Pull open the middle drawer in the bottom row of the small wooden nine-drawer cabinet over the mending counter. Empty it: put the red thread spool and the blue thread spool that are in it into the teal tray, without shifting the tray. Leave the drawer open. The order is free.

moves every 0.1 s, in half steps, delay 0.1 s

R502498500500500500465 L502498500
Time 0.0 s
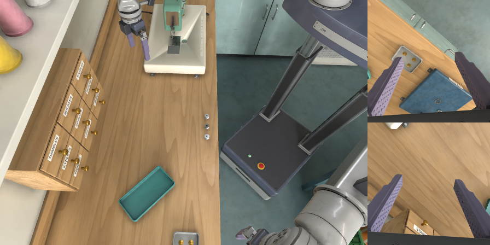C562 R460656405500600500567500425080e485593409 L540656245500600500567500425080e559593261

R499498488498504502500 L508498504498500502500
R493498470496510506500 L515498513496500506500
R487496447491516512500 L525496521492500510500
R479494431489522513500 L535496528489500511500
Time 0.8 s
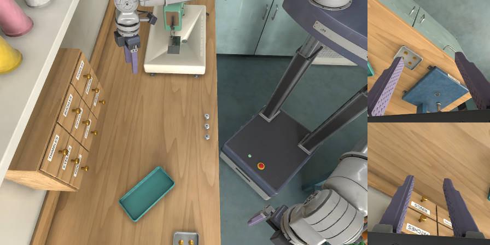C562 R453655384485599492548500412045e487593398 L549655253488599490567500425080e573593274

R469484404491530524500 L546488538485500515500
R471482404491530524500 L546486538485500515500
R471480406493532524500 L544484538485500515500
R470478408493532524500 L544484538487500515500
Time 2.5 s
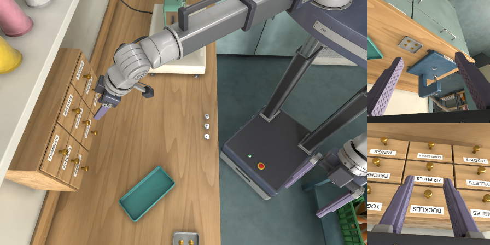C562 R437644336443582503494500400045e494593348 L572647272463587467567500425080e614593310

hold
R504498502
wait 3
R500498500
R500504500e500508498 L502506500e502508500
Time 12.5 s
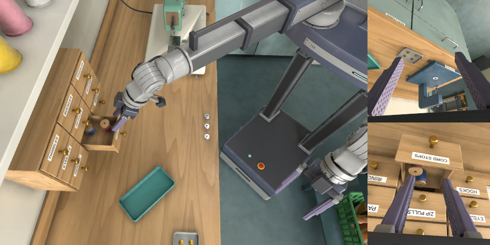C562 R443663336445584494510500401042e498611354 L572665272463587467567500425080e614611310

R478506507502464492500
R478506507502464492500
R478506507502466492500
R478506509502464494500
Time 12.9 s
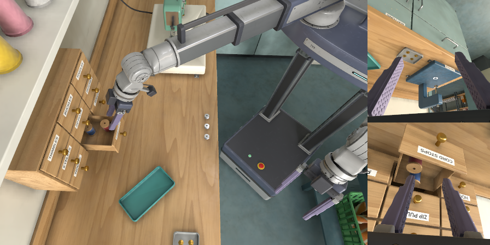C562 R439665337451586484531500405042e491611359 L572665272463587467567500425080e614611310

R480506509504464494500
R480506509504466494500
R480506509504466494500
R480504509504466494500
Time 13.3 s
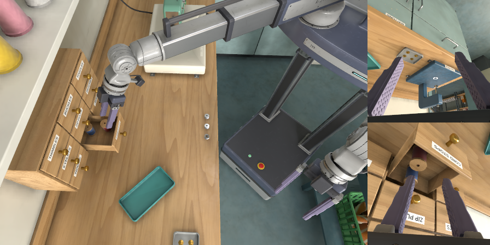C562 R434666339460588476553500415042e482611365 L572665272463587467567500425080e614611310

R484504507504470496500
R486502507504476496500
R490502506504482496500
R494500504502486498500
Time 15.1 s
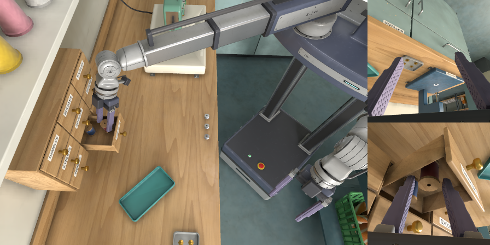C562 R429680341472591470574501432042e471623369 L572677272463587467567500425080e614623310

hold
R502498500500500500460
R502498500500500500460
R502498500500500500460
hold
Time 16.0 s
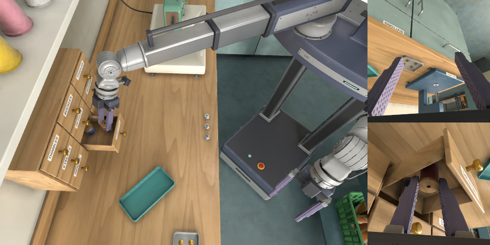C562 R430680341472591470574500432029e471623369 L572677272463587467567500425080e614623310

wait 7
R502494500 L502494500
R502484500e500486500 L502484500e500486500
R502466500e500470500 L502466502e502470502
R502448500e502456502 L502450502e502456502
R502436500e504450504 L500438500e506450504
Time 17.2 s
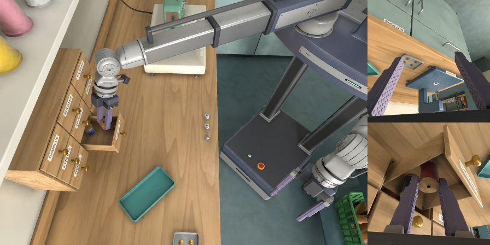C562 R430676341472591470574500432029e471620369 L572673273463587467567500425080e614620310

R502436500e506450506 L500436500e506450504
R500436500e504452504 L502438500e506452504
R500442500e500452500 L502444500e502452500
R500454500e494454496 L502456500e494454496
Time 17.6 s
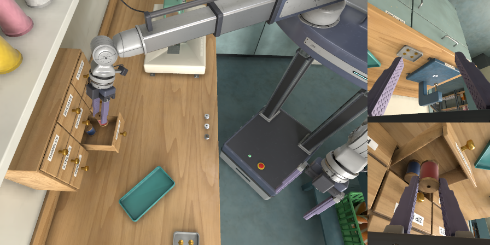C562 R430666341471590469574500432029e471610370 L572663273462586466567500425080e614610311

L500474500
R502490500
hold
hold
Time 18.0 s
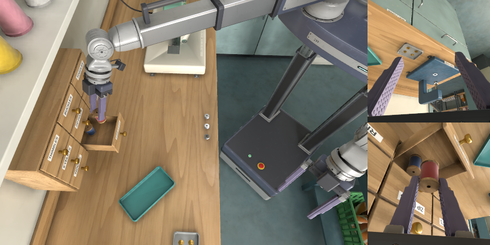C562 R430661341472591470574500432029e471604370 L572659272463587467567500425080e614604310

hold
R517496485500504500500
R534496466500510500500
R553496447500516500500
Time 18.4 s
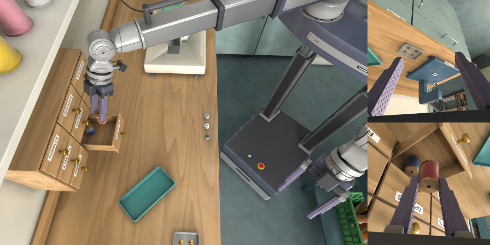C562 R431661339471591470573500431029e472604369 L572659273463587467567500425080e614604310

R563496435500518500500
R572498427500522500500
R576498422500522500500
R578498420500524500500
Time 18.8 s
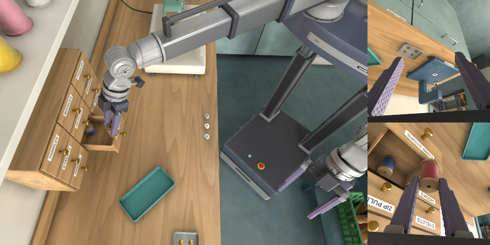C562 R444661326467591474562500422029e484604357 L572659272463587467567500426080e614604310

R580498418500524500500
R580498418500524500500
R578498420500524498500
R569498431498520498500
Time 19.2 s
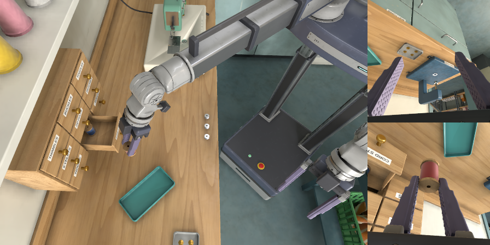C562 R461661308463591481547501412029e504604336 L572659272463587467567500425080e614604310

R555496445498516500500
R540496460500512500500
R532498468500510500500
R519498483
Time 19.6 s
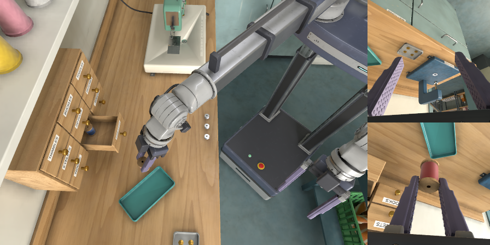C562 R469661299462591484539500408029e511604328 L572658272463587467567500425080e614604310

hold
hold
hold
hold
R500504500e500506500 L502504500e502506500
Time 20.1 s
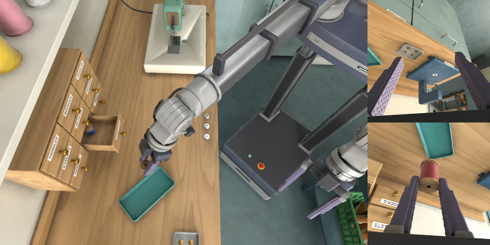C562 R471661298462591484538500407029e513604325 L572658272463587467567500425080e614604310

R500514500e500516500 L502514500e502516500
R500526500e500528500 L500526500e502528500
R500536502e500538500 L500536502e500538500
R500546502e498544498 L500546502e498544500
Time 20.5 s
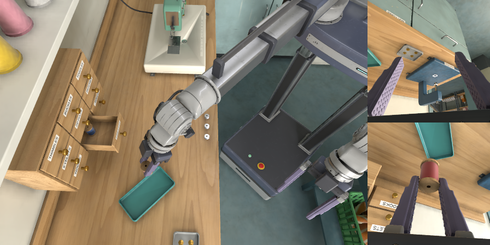C562 R471664298462591484538500407029e513607325 L572661272463587467567500425080e614607310

R502556502e494548498 L502556502e496548496
R502562500e492550496 L500560500e494550494
R500558500e494548496 L500556500e496548496
R500556500e496548498 L500556500e498548498
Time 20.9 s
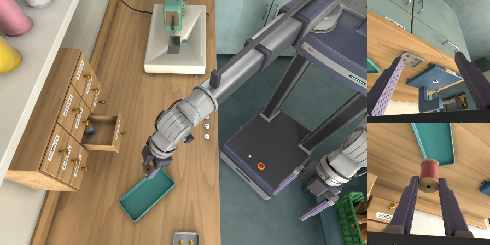C562 R471674298463592485538500407029e512616325 L572671272464587468567500425080e613616309

R502554502e500548500 L502554502e500548500
R502558502e498548498 L502556502e498548498
R500558500e498548498 L502556500e500548498
R500558500e498548498 L500556500e500548498
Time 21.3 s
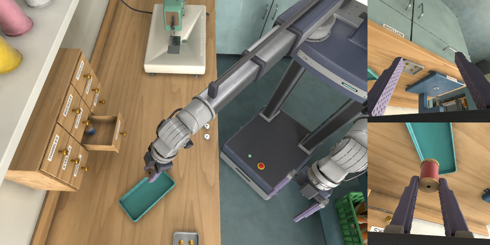C562 R471684298463592485538500407029e512626325 L572681272464588468567500425080e613626309

R500556500e500548500 L500554500e500548500
R502558502e500548498 L500556502e498548500
R502556500e500548498 L502554502e500548500
R502556500e500548498 L502554500e500548500
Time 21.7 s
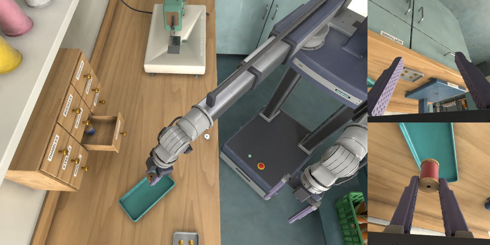C562 R471694298463592485538500407029e512636325 L572691272464588468567500425080e613636309

R500556500e500548498 L500554500e500548498
R500556502e498548500 L500556500e498548498
R500554502e500548500 L500554502e500548500
R500554502e500548500 L502554502e500548500
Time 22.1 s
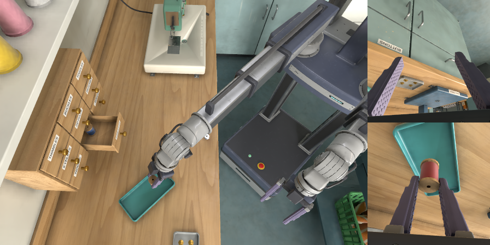C562 R471704298463592485538500407029e512646325 L572701272464588468567500425080e613646309

R502550500e502548500 L502550500e502548502
R502542500e506548500 L500540500e506548504
R502530500e504534500 L500528500e504534504
R500514500e500518500 L500514502e502518502
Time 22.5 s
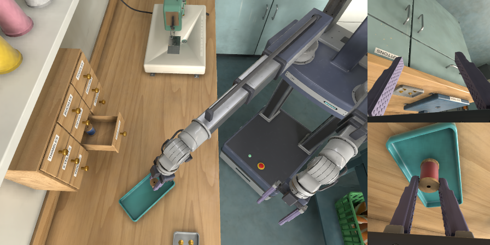C562 R471713298462591485538500407029e513656325 L572711272463587467567500425080e614656310

hold
hold
R500500500500500500500
hold
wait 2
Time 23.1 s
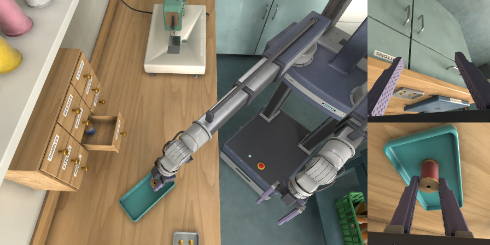C562 R471715298461591484538500407029e513658325 L572712273463587467567500425080e614658310

hold
R498500500500500500518
hold
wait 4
L502496500
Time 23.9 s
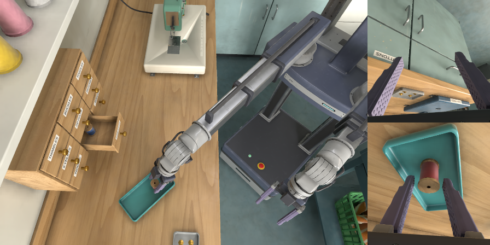C562 R471715298461591484538500407047e513658325 L572713272463587467567500425080e614658310

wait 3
R502498500
hold
R502492500 L500492500
R500482500e500484500 L500482500e500484500
R500468502e500470500 L500468502e500470500
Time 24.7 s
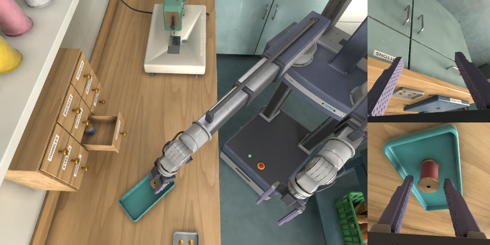C562 R471715297461591484538500407047e513658325 L572712272463587467567500425080e614658310

R500454502e502460502 L502454502e504460502
R500442502e504452502 L502442502e506452504
R500436500e508450502 L502434500e508450506
R502436500e506452502 L500436500e506452504
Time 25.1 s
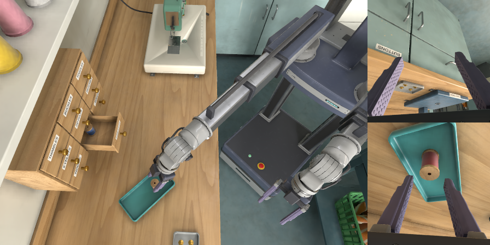C562 R471707298461591484538500407047e513651325 L572705272462586466567500425080e614651310

R502438500e504452502 L500438500e504452502
R502440500e502452500 L500442500e502452500
R500440500e500452500 L500440502e502452502
R500440500e500452500 L500442502e502452502
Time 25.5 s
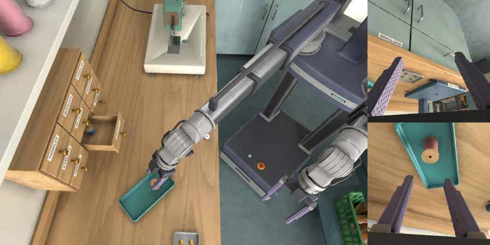C562 R471697298459590483538500407047e514641326 L572694272461586465567500425080e615641311

R500440502e500452500 L502440502e502452502
R502440502e500452502 L502440500e502452500
R502440502e502452502 L502440500e502452500
R500442500e500452500 L500442500e500452500
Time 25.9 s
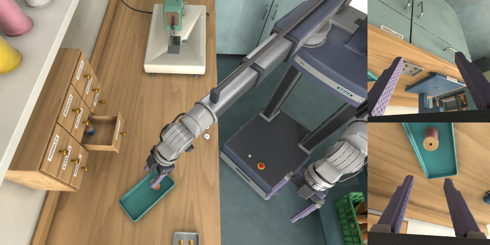C562 R471686298460590484538500407047e514628326 L572683272462586466567500425080e615628311

R500442500e498452500 L500444500e500452500
R500448500e496452498 L500448500e498452498
R502460502e494458498 L500460500e496458496
R500476500e496476498 L500476500e498476498
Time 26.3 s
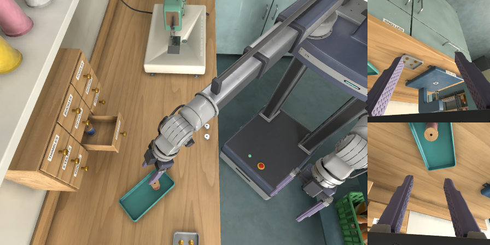C562 R471677298460590484538500407047e514620325 L572675272462586466567500425080e614620310

hold
R500498500 L502498502
hold
hold
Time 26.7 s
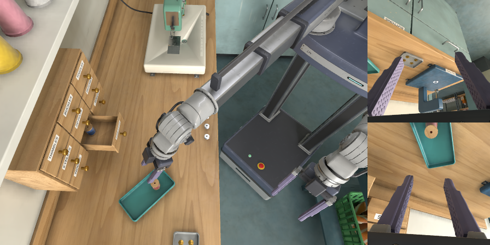C562 R471674297461591484538500407047e513617325 L572672272463587467567500425080e614617310

hold
R485494515498504502503
R468490532498510506500
R450486550497516512500
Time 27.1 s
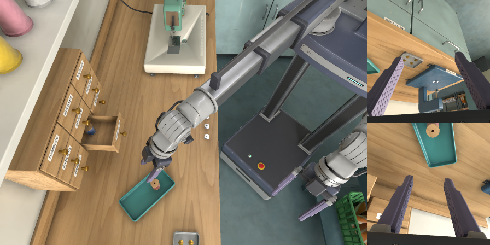C562 R468674300459590485535500406050e512617327 L572672272463587467567500425080e614617310

R437484559495518514500
R427482568495522516500
R422482576495524516500
R420482578497524514500
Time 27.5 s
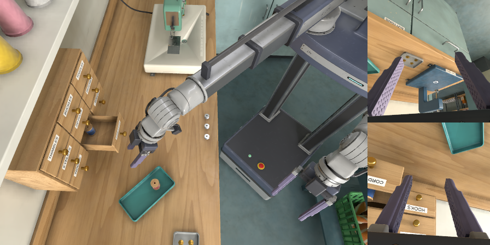C562 R456671311450586488523500403050e508617334 L572672272463587467567500425080e614617310

R422484578499524512500
R420488578500524510500
R424490576500524506500
R435494567500520504500
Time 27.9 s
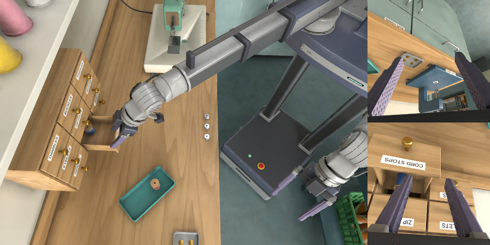C562 R440669326443582496507500400050e498617343 L572672272463587467567500425080e614617310

R449494554500516502500
R462496542500512502500
R472496531500510502500
R483496517
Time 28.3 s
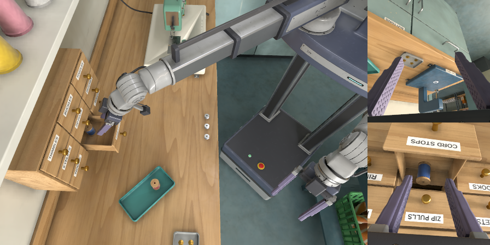C562 R430668337442581502496500400050e488617349 L572672272463587467567500425080e614617310

R494496508
hold
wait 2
R502502500 L500502500
R502516500e500518498 L500516500e500518500
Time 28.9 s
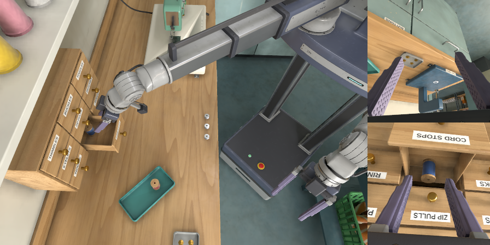C562 R429668338441581503495500400050e487617350 L572672272463587467567500425080e614617310

R502534500e500534498 L500534500e500534500
R500548500e496546498 L502550500e498546498
R500554500e496550498 L502556500e498550498
R500550500e498548498 L502552500e500548498
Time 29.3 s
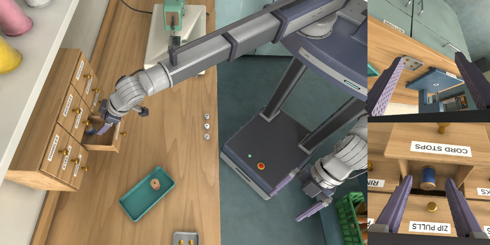C562 R429674338442581503495500400050e487623350 L572678272463587467567500425080e614623310

R502540500e502544498 L502540500e504544502
R502522500e504526498 L502522500e504526502
hold
hold
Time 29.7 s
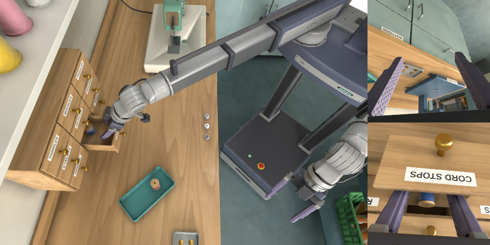C562 R429683338441581503495500400050e487632350 L572686272463587467567500425080e614632310

R490496502
R476496503
R462498502 L500498502
R456498502
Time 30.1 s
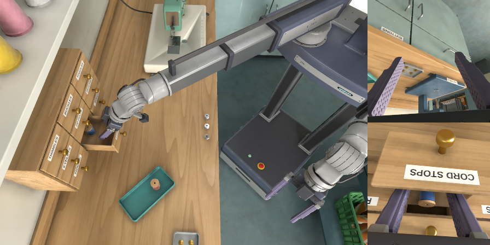C562 R427682338441581503495500400050e485631350 L572686272463587467567500425080e614631310

R456498502
R460496502502500502500
R470496503
R478496501
